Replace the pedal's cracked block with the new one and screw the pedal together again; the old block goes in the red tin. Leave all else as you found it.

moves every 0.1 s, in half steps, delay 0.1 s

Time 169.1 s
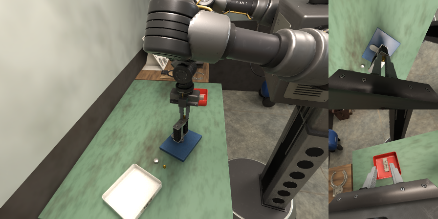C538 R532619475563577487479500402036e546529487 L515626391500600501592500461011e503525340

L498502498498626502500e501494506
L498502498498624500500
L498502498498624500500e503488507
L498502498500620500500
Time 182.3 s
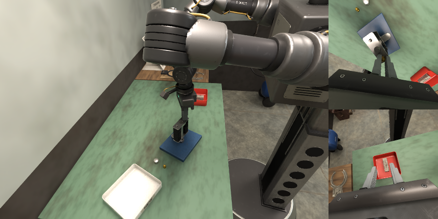C538 R532619475563577487479500402036e546530487 L515627391500600500498500600011e502529339

L500500498500624500500e502492502
L500500498500624500500
L500500498500624500500
L500500498500624500500e502492502
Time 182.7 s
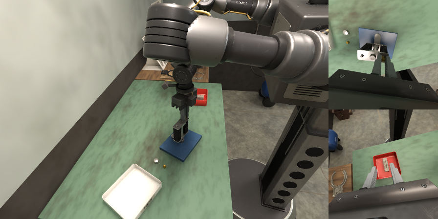C538 R532619475563577487479500402036e546529487 L515627391500600500575500566011e502527339

L500500498500626500500
L500500498500626500500
L500500498500624500500e503490505
L500500498500624500500
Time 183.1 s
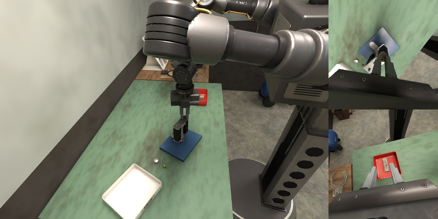C538 R532619475563577487479500402036e546530487 L515627391500600500599500485011e503526339

L500500498500624500500
L500500498500624500500
L500500498500626502500e503490507
L500500500500626502500
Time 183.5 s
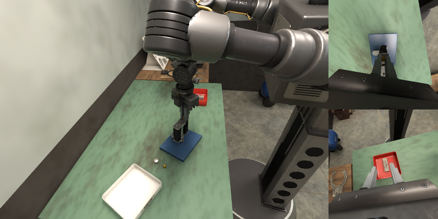C538 R532619475563577487479500402036e546530487 L515627391500600500553500415011e503525340

L500500500500624500500
L500500500500594500500
L500500500500548500500
hold
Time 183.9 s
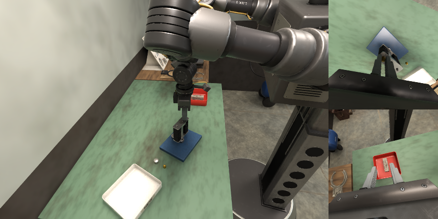C538 R532619475563577487479500402036e546530486 L515627391500600501482500402011e503523341

hold
L500500500500498500510
L500500500500500500506
hold
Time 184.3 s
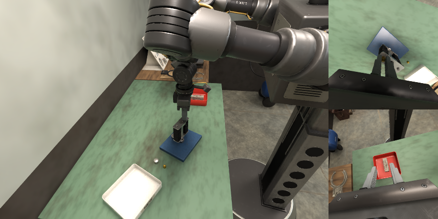C538 R532619475563577487479500402036e546530486 L515627391500600500480500402015e503523341

hold
L498500498500498500500
L500498498500468500500e503490505
L500494500500422500500
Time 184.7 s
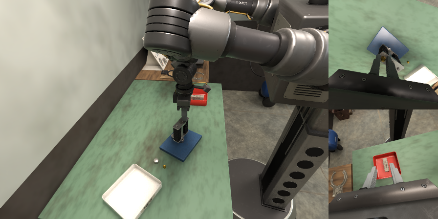C538 R532619475563577487479500402036e546530487 L515627391500600501482501402017e503523341

L500492500498390500500
L500492500500376500500
L500496500500376500500
L500498498500376500500e499506496
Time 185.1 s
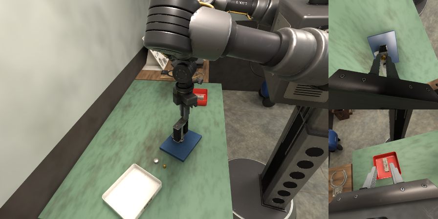C538 R532619475563577487479500402036e546530487 L515625391500600500554500416017e503523340

L500500500500376500500
L500500500500376500500e500502500
L502500500500376500500
L500500500500376500500
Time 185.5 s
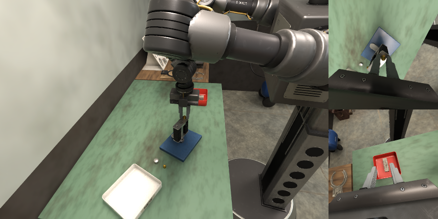C538 R532619475563577487479500402036e546530487 L515625391500600500599500488017e503524339

L500500500500376500500
L500500500500376500500e498506498
L502500500500376500500
L502500500500376500500
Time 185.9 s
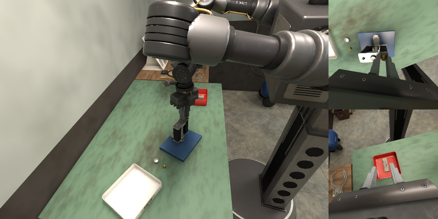C538 R532619475563577487479500402036e546530487 L515625391500600500573500568017e503526339

L500500500500376500500e500504500
L500498500500378500500
L500498500500376500500
L500500500500376500500
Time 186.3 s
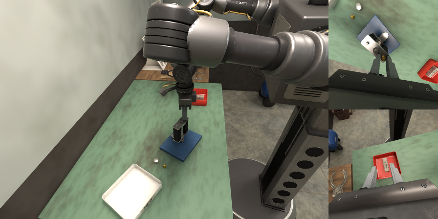C538 R532619475563577487479500402036e546530487 L515625391500600500495500600017e503527338

L500500498500376500500e498506498
L502500500500374500500
L502502500500374500500e499504504
L500504500500376500500
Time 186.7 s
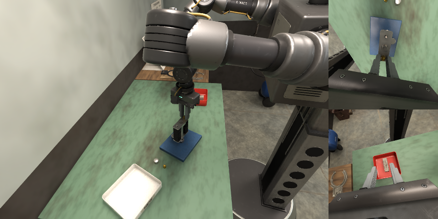C538 R532619475563577487479500402036e546529487 L515625391500600500420500560017e502528338

L500504500500376500500
L500506500500376500500e496512497
L500506500500406500500
L500504500500452500500
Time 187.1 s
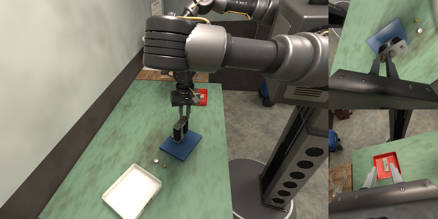C538 R532619475563577487479500402036e546530487 L515626391500600500402500480017e502531338

hold
hold
L500498500500502500483
hold
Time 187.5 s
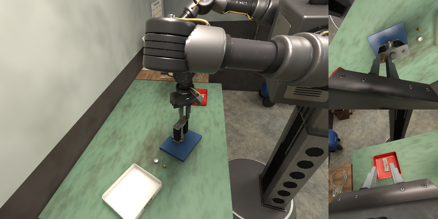C538 R532619475563577487479500402036e546530487 L515627391500600500405500468017e501531338

hold
hold
hold
L500500500500528500500
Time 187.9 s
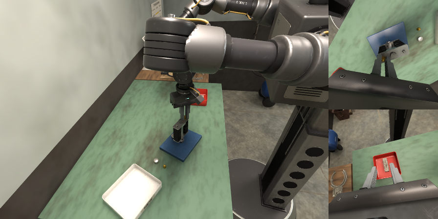C538 R532619475563577487479500402036e546530487 L515627391500600500405500469011e501531338

L500500500500572500500e502492502
L500500500500604500500
L500500500500614500500
L500500500500616500500e502492502
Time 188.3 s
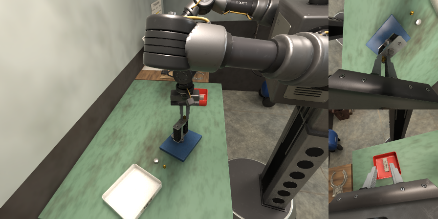C538 R532619475563577487479500402036e546530487 L515627391500600500402500519011e502530338

L500500500500618500500
L500500500500616500500
L500500500500614500500e502492502
L500500498500616500500
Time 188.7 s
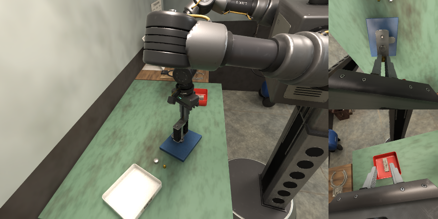C538 R532619475563577487479500402036e546530487 L515627391500600500447500585011e502529338

L500500498500618500500
L500500498500616500500
L500500498500616500500e503492507
L500500498500616502500
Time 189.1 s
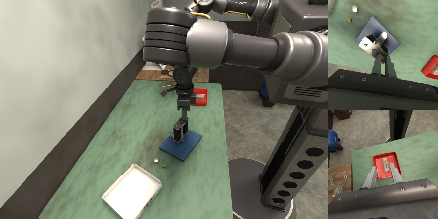C538 R532619475563577487479500402036e546530487 L515627391500600500525500597011e502528338

L500500498500616502500
L500500498500616500500e503494507
L500500498498618500500
L500500498498616500500
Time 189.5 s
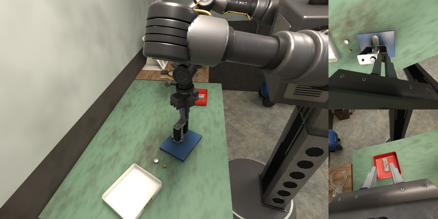C538 R532619475563577487479500402036e546530487 L515627391500600500588500548011e502527339

L500500498500616500500e502494502
L500500498500616500500
L500500498500616500500
L500500498500602500500e503492505
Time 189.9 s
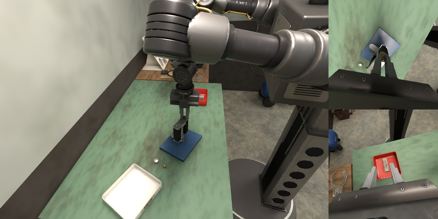C538 R532619475563577487479500402036e546530487 L515627391500600500595500469011e503525340

L500500498500582500500
L500500498500568502500
L500500498500560502500
L500500498500558500500
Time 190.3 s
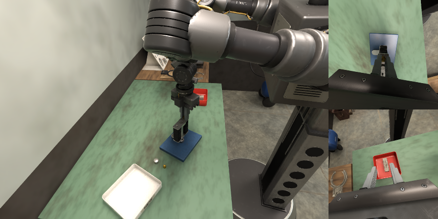C538 R532619475563577487479500402036e546530486 L515627391500600500564500423011e503524340

L500500498498560500500
L500500498498546500500
L500500498500524500500e502492502
hold
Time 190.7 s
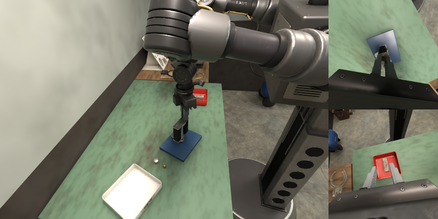C538 R532619475563577487479500402036e546530486 L515627391500600500534500406011e503524341

hold
hold
L500500498500510500500
L500500498500522500500
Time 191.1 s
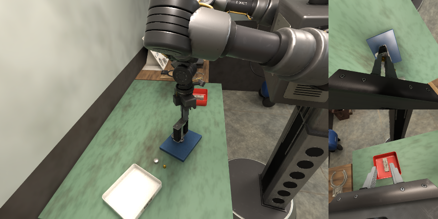C538 R532619475563577487479500402036e546530487 L515627391500600501532500405011e503523341

L500500500500500500500
hold
hold
hold
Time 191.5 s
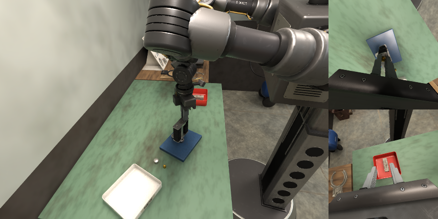C538 R532619475563577487479500402036e546530487 L515627391500600500531500405011e503523341

hold
hold
L500500500500500500510
L500500498500500500507
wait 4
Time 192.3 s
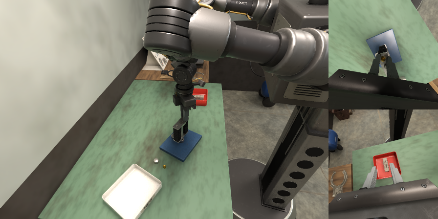C538 R532619475563577487479500402036e546530487 L515627391500600500531500405018e503523340

hold
L502492502500488500500
L502482502500466500500
L499470496500438500500
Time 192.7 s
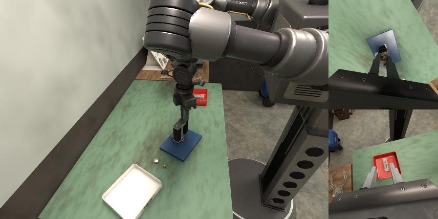C538 R532619475563577487479500402036e546530486 L515626391500600501536500407018e503523340

L494462489500414500500e510472479
L481468470500402500500e511478461
L465482447500396500500e510496435
L453496431500396500500e510508421
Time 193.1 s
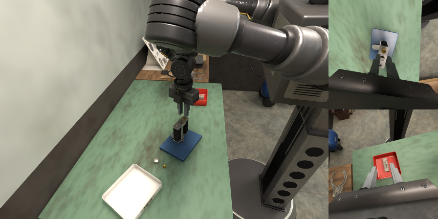C538 R532619475563577487479500402036e546529486 L513620387500600500583500444018e505519336

L451502424500396500500e512510421
L452508426500396500500e513514427
L455514431500396500500
L461528436498396500500
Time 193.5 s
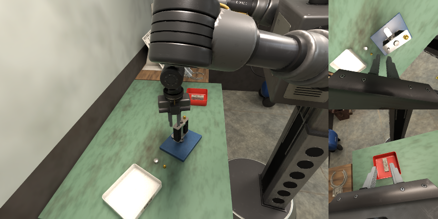C538 R532619475563577487479500402036e546529487 L503620372500600501599500514018e507521320

L463542443498398500500
L466558449500398500500
L470568454500396500500e501568462
L472574461500396500500
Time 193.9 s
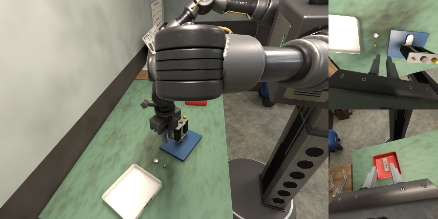C538 R532619475563577487479500402036e546530487 L495630361501600500565499576018e508529309

L478576466500396502500
L486578477500400502500
L494582489500402502500
L499570496500426500500
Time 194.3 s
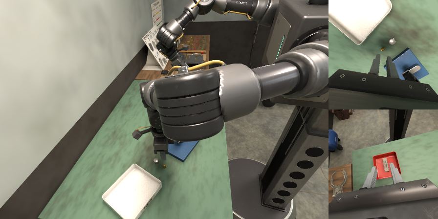C538 R532619475563577487479500402036e546530487 L491646355500600500498500600018e508543305

L500550500500460500500
L500526500
L500510500500498502500
hold
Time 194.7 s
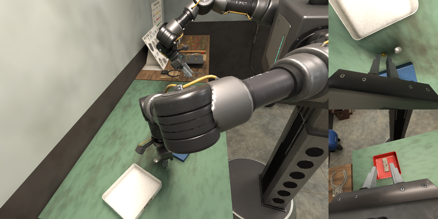C538 R532619475563577487479500402036e546530487 L491655354500600500472500596018e508552306

hold
hold
L500508502
L500516502500502500500
L500526502
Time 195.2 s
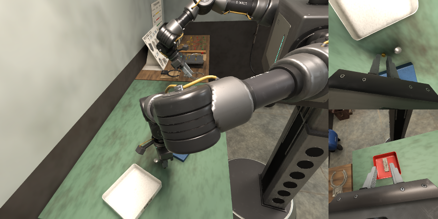C538 R532619475563577487479500402036e546530487 L491655354500600500472500596018e508552306

L500530500500502500500e496510509
L502524500e496510509
L500512502
L500506502
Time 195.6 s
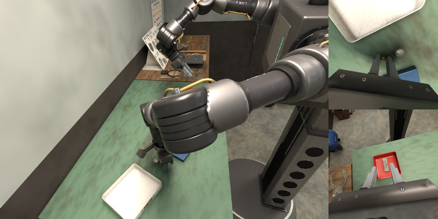C538 R532619475563577487479500402036e546530487 L491661354500600500473500596018e507555308

L500502500
hold
L500498500500500500482
hold
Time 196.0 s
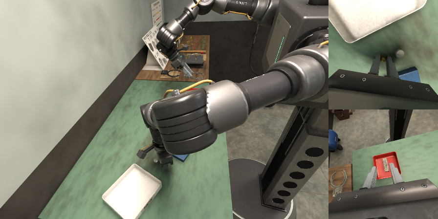C538 R532619475563577487479500402036e546530487 L491662355500600500473500596018e507555308

hold
hold
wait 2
L500488500500486500500
L502472500500466500500
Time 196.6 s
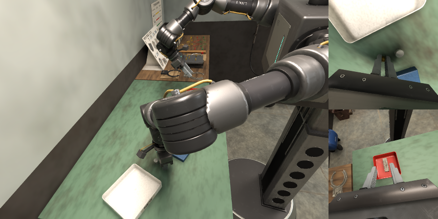C538 R532619475563577487479500402036e546530486 L491661355500600500473500596011e507555308

L500440500500442500500
L502412500500422500500
L506394509500410498500e508444487
L515392521498406498500e502442498
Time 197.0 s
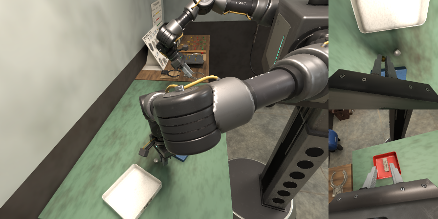C538 R532619475563576487479500402036e546530486 L491650355499600501440499580011e508550304

L522392536498406498500e498438514
L532400550498406498500e494426533
L539414564500406498500e491420549
L546432573500406498500e489430561
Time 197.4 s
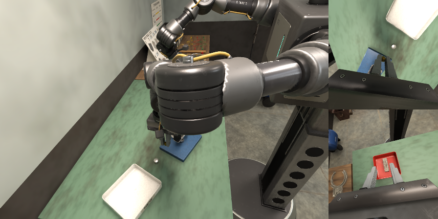C538 R532619475563577487479500402036e546530486 L495629361500600500404500527011e508537306

L551460578500412498500e485458574
L549488576498422498500
L533508553500450500500
L514518523500478500500
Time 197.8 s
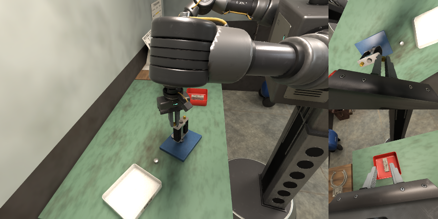C538 R533619475563577487479500402036e546530486 L505620376500600500406500467011e505528320

L503514505
hold
hold
hold
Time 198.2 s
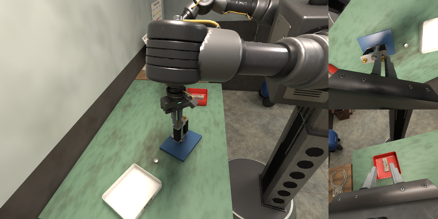C538 R532619475563577487479500402036e546530486 L506623379500600500409500458011e504529323

hold
hold
L502506500500498500500
L502510500
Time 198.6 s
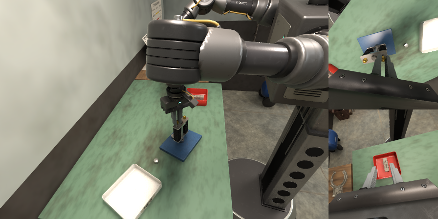C538 R532619475563577487479500402036e546530487 L506622379500600500409500458011e504530323

L502512500
L502512500
L500510500
L500508500
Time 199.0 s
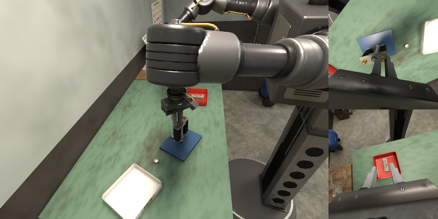C538 R532619475563577487479500402036e546530487 L507625379500600500410500457011e504531324

hold
L502502500500508500500
L502502500500546500500
L502502500500590500500e500496500
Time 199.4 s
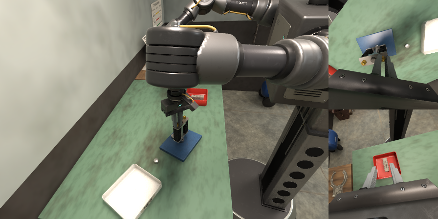C538 R532619475563577487479500402036e546530487 L507626379500600500409500459011e503532324

L500502500500616500500
L500502500500624500500e502490502
L500502500500626500500
L500502500500624500500
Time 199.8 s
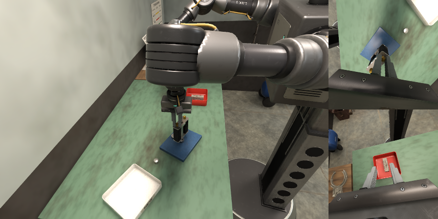C538 R532619475563577487479500402036e546530486 L506626379500600500404500528011e504531324

L500502500500624500500e501492506
L500502500500624500500
L502502500500624500500
L502502500500624500500
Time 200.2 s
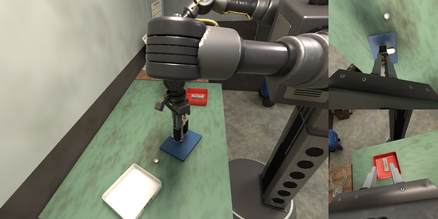C538 R532619475563577487479500402036e546530486 L506626379500600500459500591011e504529325

L502502500500622500500e501490506
L502502500500622500500
L502502500500624500500
L502502500500624500500e501492504
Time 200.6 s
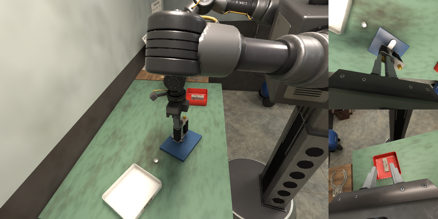C538 R532619475563577487479500402036e546530487 L506626379500600500542500591011e504527325

L502502500500624500500
L502502500500622500500
L502502500500624500500
L502502500500622500500e501492504
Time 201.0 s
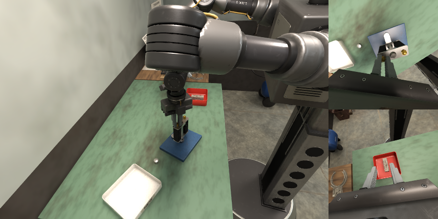C538 R532619475563577487479500402036e546530487 L506626379500600500597500526011e504526326

L502502500500622500500
L502502500500622500500
L502502500500622500500e501492504
L502502500500622500500
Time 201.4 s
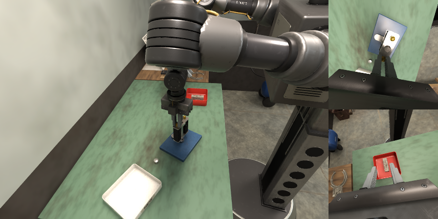C538 R532619475563577487479500402036e546530486 L507626379500600500583500444011e505525327

L502502500500624500500
L502502498498616500500e501492506
L502502500498574500500
L502502500500532500500
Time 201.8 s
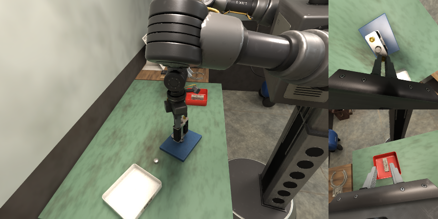C538 R532619475563577487479500402036e546530487 L507626379500600501513501401011e505523327

hold
hold
L500500500500500500500
hold
hold
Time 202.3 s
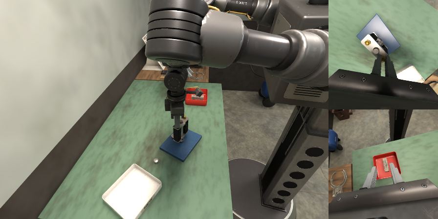C538 R532619475563577487479500402036e546530487 L507626379500600500498500400011e505523328

hold
L500500500500500500510
L500500500500500500506
hold
hold
